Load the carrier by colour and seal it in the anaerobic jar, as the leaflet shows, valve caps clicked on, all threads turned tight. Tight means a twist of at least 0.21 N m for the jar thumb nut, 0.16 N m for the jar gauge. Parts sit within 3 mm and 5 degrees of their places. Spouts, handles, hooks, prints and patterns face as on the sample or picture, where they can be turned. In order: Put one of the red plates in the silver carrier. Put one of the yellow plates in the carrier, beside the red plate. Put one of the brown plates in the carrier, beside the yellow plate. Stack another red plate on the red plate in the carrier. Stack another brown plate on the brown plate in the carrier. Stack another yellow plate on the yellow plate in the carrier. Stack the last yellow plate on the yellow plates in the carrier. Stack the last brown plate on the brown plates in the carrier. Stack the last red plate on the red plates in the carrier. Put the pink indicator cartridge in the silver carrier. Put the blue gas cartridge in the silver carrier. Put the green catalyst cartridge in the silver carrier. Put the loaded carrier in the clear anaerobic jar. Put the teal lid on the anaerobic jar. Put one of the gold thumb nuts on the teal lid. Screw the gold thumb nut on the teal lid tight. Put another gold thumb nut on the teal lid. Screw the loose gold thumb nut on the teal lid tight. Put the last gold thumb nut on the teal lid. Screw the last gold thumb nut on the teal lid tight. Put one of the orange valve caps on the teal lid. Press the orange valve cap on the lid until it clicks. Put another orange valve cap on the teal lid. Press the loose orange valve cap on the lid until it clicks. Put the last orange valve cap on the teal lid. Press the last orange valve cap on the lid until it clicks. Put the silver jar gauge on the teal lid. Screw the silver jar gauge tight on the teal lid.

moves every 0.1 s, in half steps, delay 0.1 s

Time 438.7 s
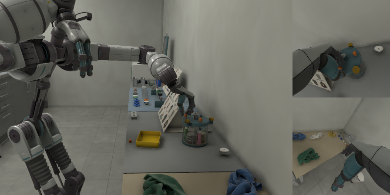C514 R443529474499600500552501415119t521486652i530630654m506630655e348516426 L557608601501600501416502445024t522465654i534420655m508420653e499533693

L500520500e500502500
L500524500
L498530498m501497503
L498532498
L498536498m500495505
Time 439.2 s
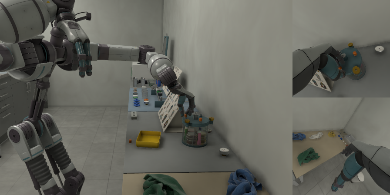C514 R443529474499600500552501415119t521486652i530630654m506630655e348516426 L557609601503600502417503445023t522465654i534420655m509423651e500533692

Lm500494506
L496536496m501492507
Lm501491507
Lm501490508
Lm501490509
L496538498m501489509
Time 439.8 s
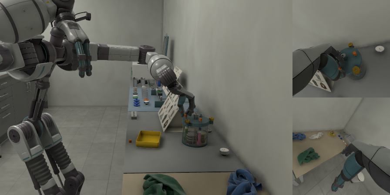C514 R442529474499600500552501414119t521486652i530630654m506630655e348516426 L557609601503600503417504445023t522465654i534420655m509423651e500533692

L496542498m501488509
L498546498m501487509
L498550498m502486509
hold
Lm502485510
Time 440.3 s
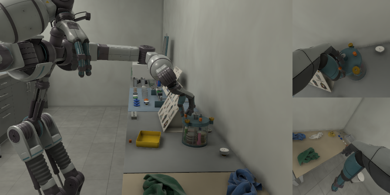C514 R442529474499600500552501414119t521486652i530630654m506630655e348516426 L557609601503600504417505445023t522465654i534420655m509423652e500534691

Lm502484509
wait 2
L498552500m502483509
L498554500
L498556500
L500558500m502483509
